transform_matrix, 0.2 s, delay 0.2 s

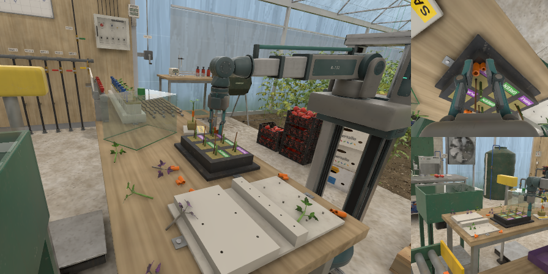R 686 -105 921, 0 0 -100, -69 72 1, 22. Camera 1099 543 1174, -46 -81 -35, -88 47 7
matrix: -0.720 -0.694 -0.003 0.686 -0.694 0.720 0.005 -0.105 -0.001 0.005 -1.000 0.921; gripper: 0.022

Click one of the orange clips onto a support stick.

matrix: -0.468 -0.883 -0.016 0.697 -0.883 0.469 -0.014 -0.106 0.019 0.007 -1.000 0.948; gripper: 0.019
